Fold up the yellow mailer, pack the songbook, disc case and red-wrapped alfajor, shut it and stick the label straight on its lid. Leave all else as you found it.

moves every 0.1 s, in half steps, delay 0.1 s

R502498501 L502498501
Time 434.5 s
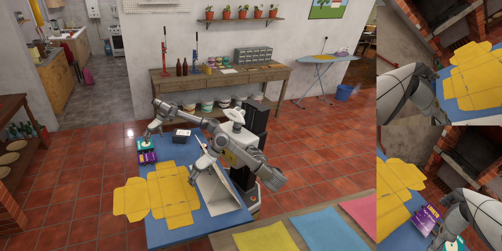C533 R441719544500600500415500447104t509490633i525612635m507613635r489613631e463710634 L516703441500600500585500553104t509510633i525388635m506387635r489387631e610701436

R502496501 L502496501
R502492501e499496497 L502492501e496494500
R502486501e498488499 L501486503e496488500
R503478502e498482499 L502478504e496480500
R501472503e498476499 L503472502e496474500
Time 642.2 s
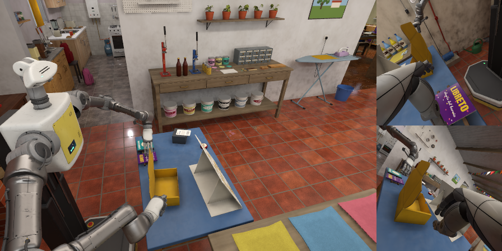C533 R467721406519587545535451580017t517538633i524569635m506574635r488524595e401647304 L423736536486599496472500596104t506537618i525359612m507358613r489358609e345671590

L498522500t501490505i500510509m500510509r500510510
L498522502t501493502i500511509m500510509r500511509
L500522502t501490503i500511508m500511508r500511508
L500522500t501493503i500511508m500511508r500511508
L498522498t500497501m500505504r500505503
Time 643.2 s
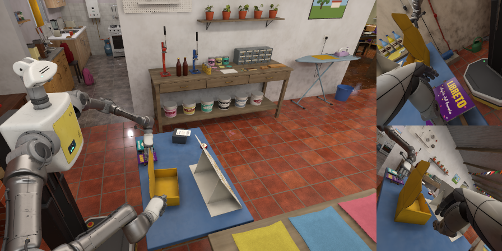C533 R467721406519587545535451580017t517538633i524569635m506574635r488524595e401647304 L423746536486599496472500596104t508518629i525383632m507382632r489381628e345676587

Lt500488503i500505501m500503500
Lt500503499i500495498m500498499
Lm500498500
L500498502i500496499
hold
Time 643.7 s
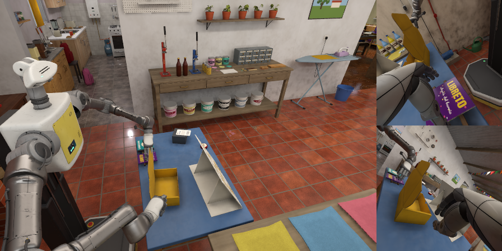C533 R467721406519587545535451580017t517538633i524569635m506574635r488524595e401647304 L423746536486599496472500596104t508515630i525382631m507382632r489381628e345676587

hold
hold
L498518500
L498536500
L498538500
L498530500
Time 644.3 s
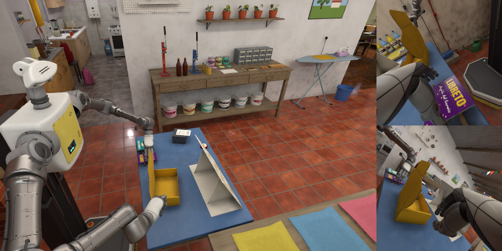C533 R467721406519587545535451580017t517538633i524569635m506574635r488524595e401647304 L423751537486599496472500596104t508516629i525381631m507381632r489381628e346679586

L498516500
hold
L498498500
hold
L498496500
L498480500
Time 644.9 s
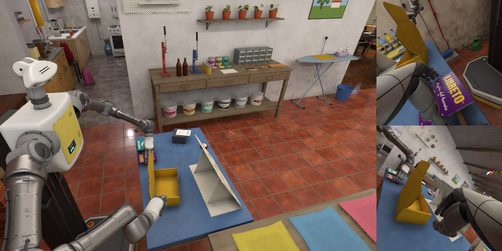C533 R467721406519587545535451580017t517538633i524569635m506574635r488524595e401647304 L423754537486599496472500596104t508516629i525381631m507381632r489381628e346680585

L494462499
L481460493
L465468489
L473482492
L488492496
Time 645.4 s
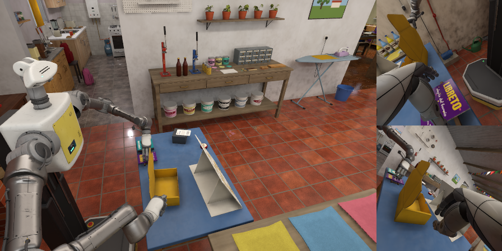C533 R467721406519587545535451580017t517538633i524569635m506574635r488524595e401647304 L419746535486599496472500596104t508516629i525381631m507381632r489381628e342676588

hold
hold
L498518500
L498536502
L498538502
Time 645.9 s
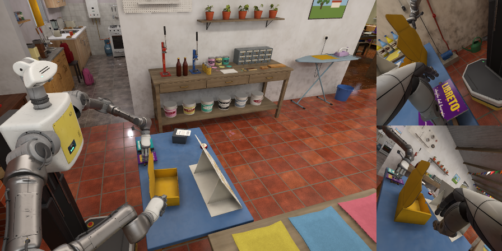C533 R467721406519587545535451580017t517538633i524569635m506574635r488524595e401647304 L419750535486599496472500596104t508516629i525381631m507381632r489381628e342677587

L498530500
L498518500
hold
hold
hold
L498478500
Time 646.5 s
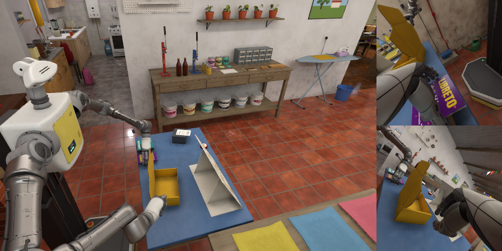C533 R467721406519587545535451580017t517538633i524569635m506574635r488524595e401647304 L419754535486599496472500596104t508516629i525381631m507381632r489381628e342679586

L502460500
L517458506500498500500
L529468508
L523482505e521504497
L510494503
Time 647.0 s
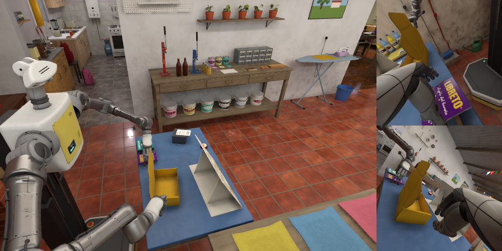C533 R467721406519587545535451580017t517538633i524569635m506574635r488524595e401647304 L423746536486599496471500596104t508516629i525381631m507381632r489381628e345676587

hold
hold
L498516500
L498534500500502500500
L498538500
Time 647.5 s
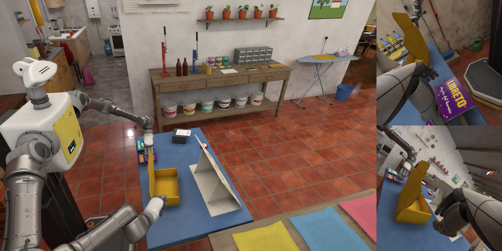C533 R467721406519587545535451580017t517538633i524569635m506574635r488524595e401647304 L423748537486599496471500596104t508516629i525381631m507381632r489381628e345678586

L498530500
L498518500
hold
L498498500
hold
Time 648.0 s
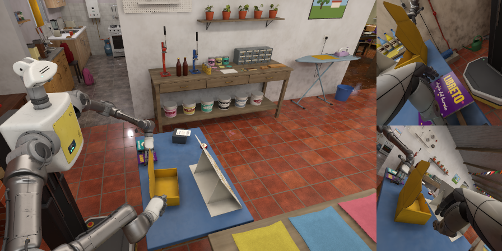C533 R467721406519587545535451580017t517538633i524569635m506574635r488524595e401647304 L423754537486599496472500596104t508516629i525381631m507381632r489381628e346680585

L498496500
L498478500
L496462499
L481460493
L465468489
L471482492
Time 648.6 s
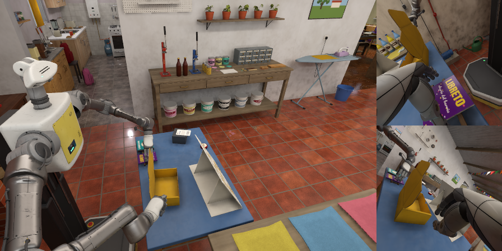C533 R467721406519587545535451580017t517538633i524569635m506574635r488524595e401647304 L421747536486599496472500596104t508516629i525381631m507381632r489381628e342676588

hold
hold
hold
hold
hold
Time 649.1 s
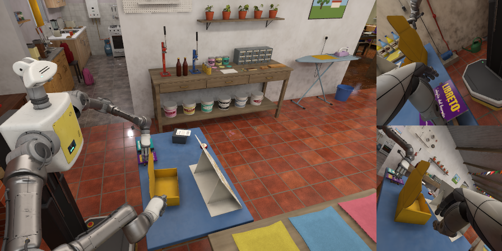C533 R467721406519587545535451580017t517538633i524569635m506574635r488524595e401647304 L419746535486599496472500596104t508516629i525381631m507381632r489381628e341676588

L498516500
L498534502
L498538502
L498530500
L498518500
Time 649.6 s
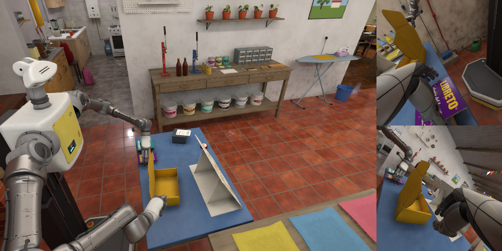C533 R467721406519587545535451580017t517538633i524569635m506574635r488524595e401647304 L419752535486599496472500596104t508516629i525381631m507381632r489381628e342679586

hold
hold
hold
L498478500
L502460500
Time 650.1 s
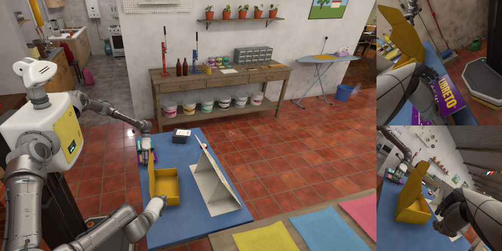C533 R467721406519587545535451580017t517538633i524569635m506574635r488524595e401647304 L419753535486599496472500596104t508516629i525381631m507381632r489381628e341679586

L518458504
L531468510500498500500
L525482508
hold
hold
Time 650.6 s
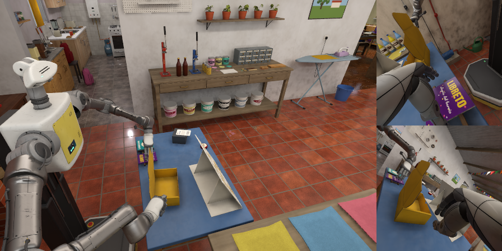C533 R467721406519587545535451580017t517538633i524569635m506574635r488524595e401647304 L424746537486599496471500596104t508516629i525381631m507381632r489381628e345676587

hold
L498516500
L498534500
L498538500
L498530500
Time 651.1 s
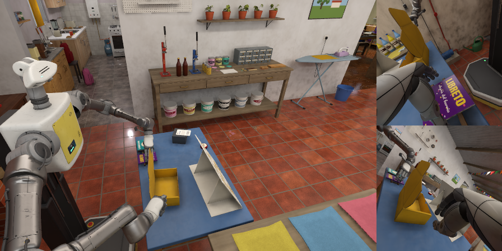C533 R467721406519587545535451580017t517538633i524569635m506574635r488524595e401647304 L423752537486599496471500596104t508516629i525381631m507381632r489381628e345679586

L498518500
hold
hold
hold
Lt500497502i500503502m500503502r500503502
Lt500496503i500505503m500505503r500505503
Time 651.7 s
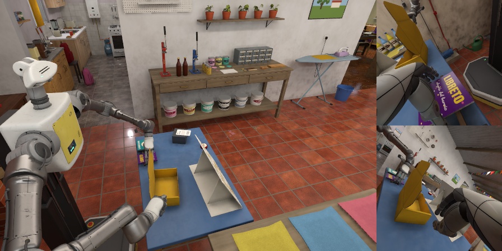C533 R467721406519587545535451580017t517538633i524569635m506574635r488524595e401647304 L423754537486599496471500596104t508516630i525382632m507382632r489382629e345680585

Lt500496503i500506503m500505503r500505503
Lt501495502i500506502m500506501r500505501
Lt501493502i500505502m500506501r500506500
Li500503501r500501500
Lt500497501i500505500m500505500r500498500
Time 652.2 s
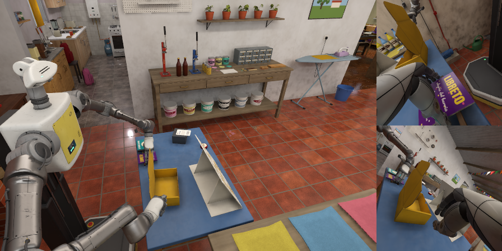C533 R467721406519587545535451580017t517538633i524569635m506574635r488524595e401647304 L423754537486599496471500596101t509508634i525390636m507391636r489389631e345680585

Lm500504500
Li500504500m500504500
Lt500497501i500500501m500501500r500502501
Lt500491502i500502501r499500500
Lt500486503i500506501m500502500r500503501
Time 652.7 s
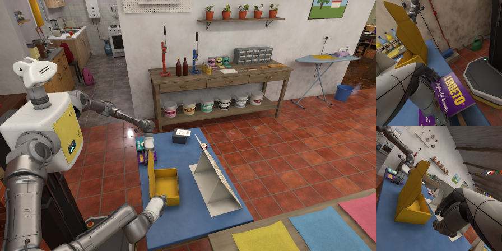C533 R467721406519587545535451580017t517538633i524569635m506574635r488524595e401647304 L423754537486599496471500596098t509507634i525393636m507393635r489387631e345680585

L500488498t500485502i500507501m500504500
L503466496t500487502
L524454489500502502500t500488501m500505500
L556454475499506506500t499489502i499508501
L582462463497506510500t499489502
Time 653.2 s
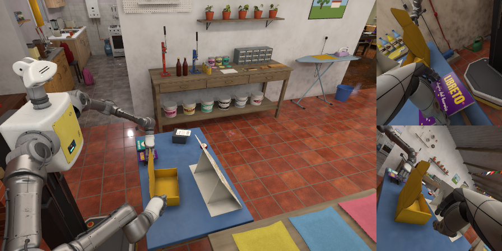C533 R467721406519587545535451580017t517538633i524569635m506574635r488524595e401647304 L429746534484599496473500596096t509505634i525394636m507393635r489389632e352679585

L594466461496506512500t499488502
L597468459496506512500t500487502i500506501
L595466459498506512500t500487502
L593466458499506510500t499488502
L593466458499506510500t499488502
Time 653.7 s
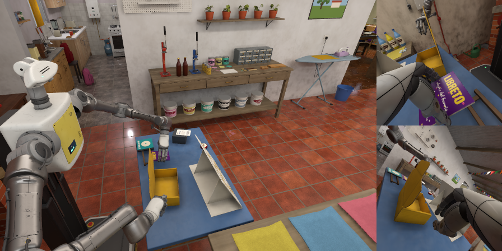C533 R467721406519587545535451580017t517538633i524569635m506574635r488524595e401647304 L454738524473596494478500598096t509506634i525394636m507393635r489389632e382680575

L586470449499506510500t499488502
L574474434499506510500t499488502
L551480420499506508500t499488502
L527486411499504506500t499488502
L505492406499504506500t499488502
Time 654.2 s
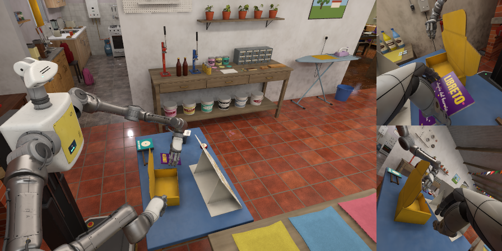C533 R467721406519587545535451580017t517538633i524569635m506574635r488524595e401647304 L471733508464593495484499599096t509506634i525394636m507393635r489389632e403677561

L493494404497502504500t499488502
L487498403497502504500t499488502
L487498403497502504500t499488502i499507502
L489498404497502504500t499488502
L489498404497504504500t499488502
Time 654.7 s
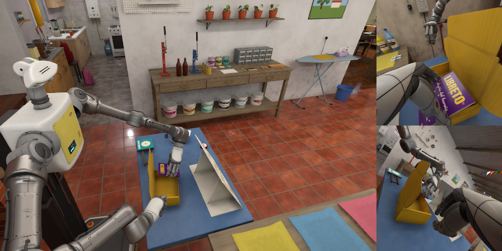C533 R467721406519587545535451580017t517538633i524569635m506574635r488524595e401647304 L469732479459591495486500599096t509506634i525394636m507393635r489389632e411681545

L490498426499502504500t499488502
L493498465t499488502
Lt499488502
Lt499488502
Lt499488502
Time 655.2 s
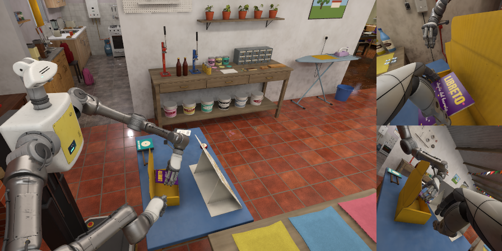C533 R467721406519587545535451580017t517538633i524569635m506574635r488524595e401647304 L468732469457590495487500599096t509506634i525394636m507393635r489389632e413682540

Lt499488502
L496500501t499488502
L492518501t499488502
L486538502500502500500t499489502
L484550502501502496500t499489502
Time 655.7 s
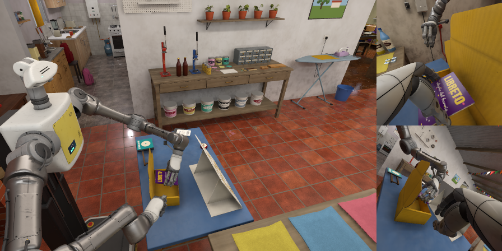C533 R467721406519587545535451580017t517538633i524569635m506574635r488524595e401647304 L467736469457590495488500599096t509506634i525394636m507393635r489389632e412684539

L488552500499500492500t499488502
L490550501500500488500t499488502
L492548501502500484500t499488502
L492544501503500480500t499488502
L492542501503500480500t499488502
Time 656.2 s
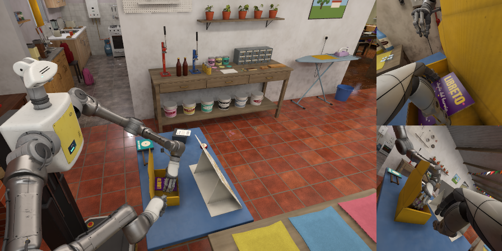C533 R467721406519587545535451580017t517538633i524569635m506574635r488524595e401647304 L465750469468595496488500599096t509506634i525394636m507393635r489389632e406690539

L494534503502500482500t499489502
L494526501500500484500t499489502i500507501
L496514501500500488500t499489502
L496504501t499488502m500504501
Lt499488502
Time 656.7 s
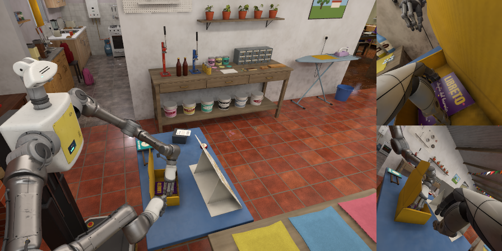C533 R467721406519587545535451580017t517538633i524569635m506574635r488524595e401647304 L465756469479598497488501599096t509506634i525394636m507394635r489389632e401694540

Lt499488502
Lt499491502i499505501
Lt500497500i500502500m500501500
Lt500501500i500499500m500499500
Lr500499500
Li500499500m500499500r500498500
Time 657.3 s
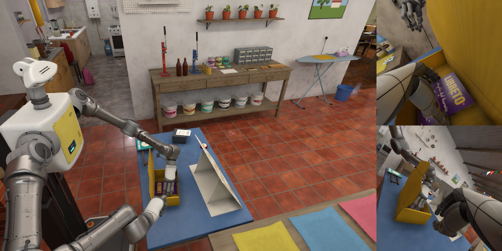C533 R467721406519587545535451580017t517538633i524569635m506574635r488524595e401647304 L465756469479598497488501599099t509508634i525393636m507393635r489389632e401694540

Lt500501500i500499500m500498500r500498499
Lt500503499i500497500m500496500r500496498
Lt499507497i500493498m500490498r500493496
Lt499509496i500491496m499487496r500492496
Lt499505497m499492496r500495497
Lm500498498r500499499
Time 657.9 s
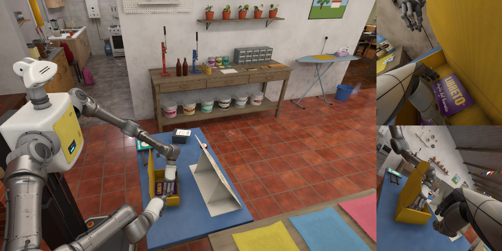C533 R467721406519587545535451580017t517538633i524569635m506574635r488524595e401647304 L465756469479598497488500599104t508516630i525384633m506380632r489380627e401694540

Lm500501500r500501501
Lt500501500
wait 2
L498496502
L498490502500500502500
L504462501499500510500
L510432499500500516500
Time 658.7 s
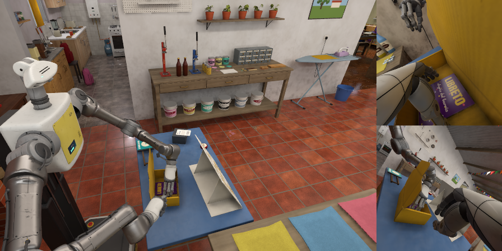C533 R467721406519587545535451580017t517538633i524569635m506574635r488524595e401647304 L464755469478597497488500599104t508516630i525382632m506381632r489381628e403692540

L512416500499500520500
L512416504497500520500
L509422525498500516500
L507432551499498510500
L503458579502484502500e486476559
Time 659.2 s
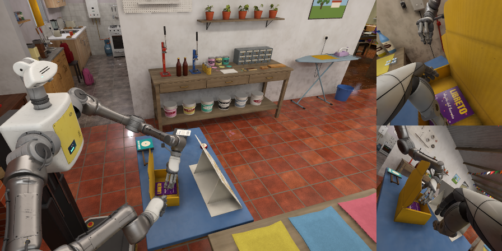C533 R467721406519587546535451580017t517538633i524569635m506574635r488524595e401647304 L467734472464593496488500599104t508516630i525382632m506381632r489381628e410683544

L499482597504470499500
L495494606505464497500
L495496606506462497500
L496496604506462497500
L492496600506462497500
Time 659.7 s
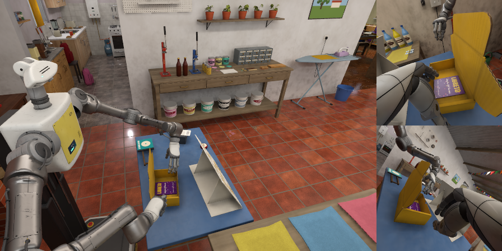C533 R467721406519587545535451580017t517538633i524569635m506574635r488524595e400647304 L468730497467594490461496592104t508516630i525382632m506381632r489381628e395682564

L483496595506462497500
L473496589506462497500
L463498580506464497500
L454498570506464497500
L446498565506462497500
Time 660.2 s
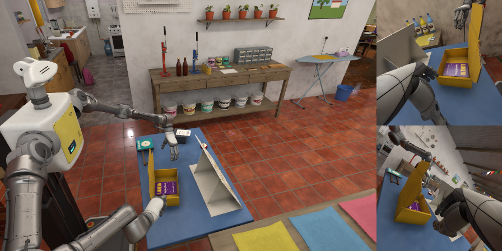C533 R467721406519587545535451580017t517538633i524569635m506574635r488524595e401647304 L462729521475596485431493572104t508516630i525382632m506381632r489381628e374680578

L441500562506462497500
L437500560506464497500
L437500560506464497500
L437500560506462497500
L437502560506462497500
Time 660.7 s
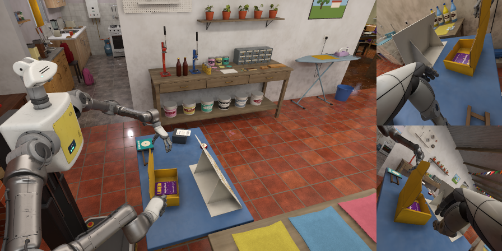C533 R467721406519587545535451580017t517538633i524569635m506574635r488524595e401647304 L448729536483597483412492547104t508516630i525382632m506381632r489381628e352679585

L439500560506464497500
L439500560506464497500e408502493
L437500558506462497500e409506485
L437502558506462497500
L437502558506462497500
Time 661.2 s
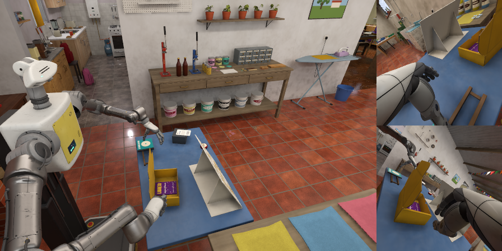C533 R467721406519587545535451580017t517538633i524569635m506574635r488524595e401647304 L431729553493599484401494510104t508516630i525382632m506381632r489381628e322678584

L439502558506462497500
L439502558508462497500
L444508555508464499500
L456532540506474499500
L472552524504486499500
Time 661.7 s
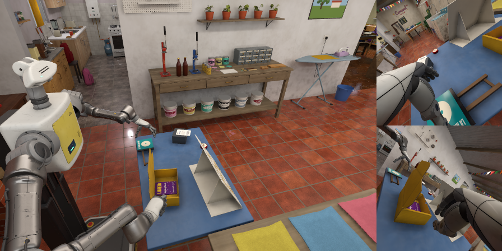C533 R467721406519587545535451580017t517538633i524569635m506574635r488524595e401648304 L416731568500599489403498476104t508516630i525382632m506381632r489381628e302681575

L486540512502494500500
L495516503
hold
hold
R498472500
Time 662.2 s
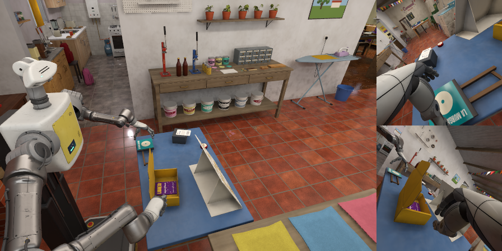C533 R467721406519587545535451580017t517538633i524569635m506574635r488524595e401647304 L414738571501600490404498472104t508516630i525382632m506381632r489381628e301683572

R499450496
R501448480
R500462468
R500478474
R500492488
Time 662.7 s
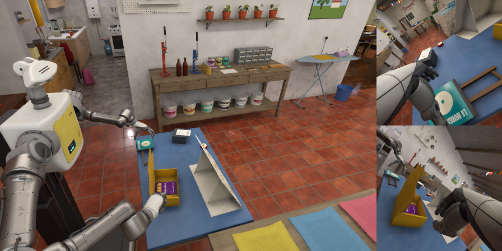C533 R467711402519587545535451580017t517538633i524569635m506574635r488524595e396643301 L414737571501599490404498472104t508516630i525382632m506381632r489381628e301683572

hold
hold
hold
hold
R498498500
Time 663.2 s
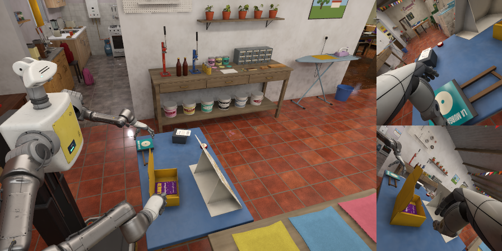C533 R468711401519587545535451580017t517538633i524569635m506574635r488524595e396643301 L414738571501600490404498472104t508516630i525382632m506381632r489381628e301683572

hold
R500498500
hold
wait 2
R498498502
R497498510502498498500
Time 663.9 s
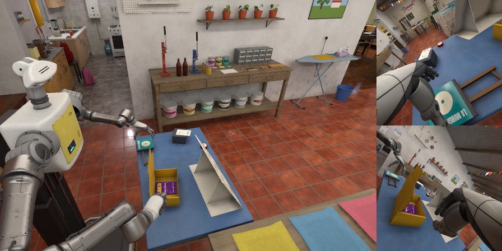C533 R468711401519587545535451580017t517538633i524569635m506574635r488524595e396643301 L414737571501600490404498472104t508516630i525382632m506381632r489381628e301683572

R494496525502492498500e503532508
R492494541503486496500e504552515
R492490555505482495500e505570523
R493488562505482493500e504584531
R495484564505482491500e498598540
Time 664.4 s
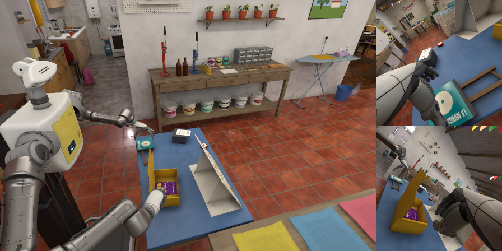C533 R467709411517585550525447581017t517538633i524569635m506574635r488524595e397658305 L414737571501600490404498472104t508516630i525382632m506381632r489381628e301683572

R498484558506482489500e491612551
R504482547506486489500e484618560
R510486532504492488500e474620571
R512492514501500490500e465616580
R515500496499506494500e456610587
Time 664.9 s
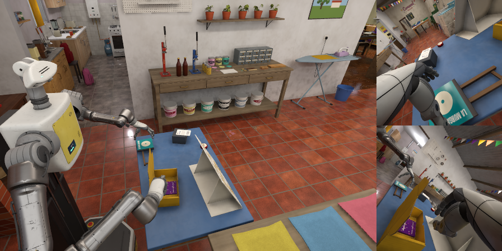C533 R468705424519581555509443582017t517538633i524569635m506574635r488524595e391688322 L414737571501600490404498472104t508516630i525382632m506381632r489381628e301683572

R513512478498512498500e451602590
R509524463497516504500e447590592
R502534454495518507500e447576590
R497540451494518511500e450560586
R489544452494516513500e455548577
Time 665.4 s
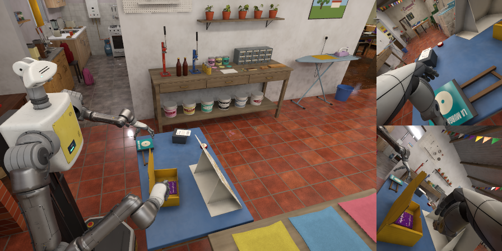C533 R471711416523583550521445581017t517538633i524569635m506574635r488524595e377710345 L414737571501600490404498472104t508516630i525382632m506381632r489381628e301683572

R484540457496514514500e461536563
R485534466496512512500e471526548
R487524476497508508500e481514532
R494510487497504504500e492506515
R497502495
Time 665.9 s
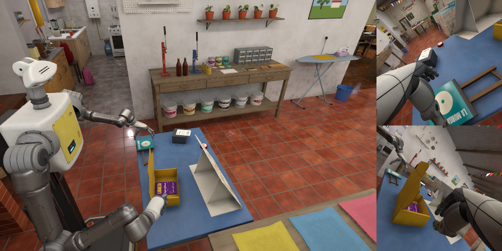C533 R468720406520586546534450579017t517538633i524569635m506574635r488524595e370716357 L414737571501600490404498472104t508516630i525382632m506381632r489381628e301683572

hold
hold
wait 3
R500498498
hold
hold
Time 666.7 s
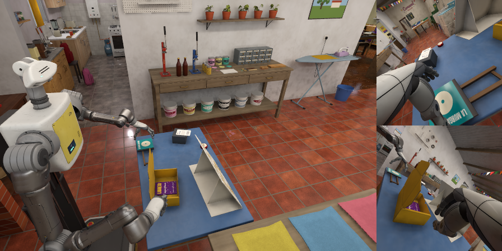C533 R468721406520587546535450580017t517538633i524569635m506574635r488524595e370716357 L414738571501600490404498472104t508516630i525382632m506381632r489381628e301683572

hold
Rt498488502i501506501r500529528 L498516500t500502498i499497498m500498499r500497498
Rt497485502i501509501m500504501r500548535 L498536500t499506497i499493496m500494496r500494496
Rt497484501i501511500m500507500r500546526 L498546498t499510496i500490494m500491494r500492494
Ri500507500r500525509 L498542498t499510496i500491493m500491493r500491493
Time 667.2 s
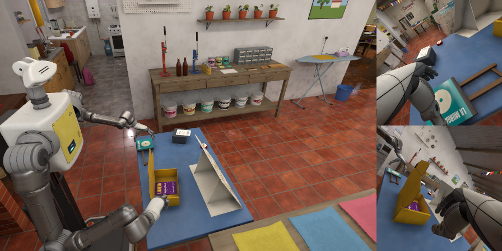C533 R468721406520587546535450580033t515527634i525576636m506577635r488560627e370716357 L414743571501599490404498472104t508520628i525377629m506377629r489376625e301685571

Rr500515502 L498526500
Rt500499500 L498508500r500497498
hold
hold
L495516505
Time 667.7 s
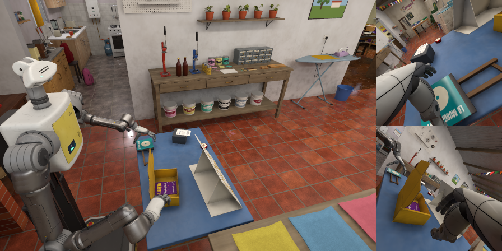C533 R468721406520587546535450580045t514520634i525581635m506581635r488582631e370716356 L414748571501599490404498472104t507527625i525370623m507370623r489369620e301688568

L492532511500498500500
L493536509
L496530501
L498518498
hold
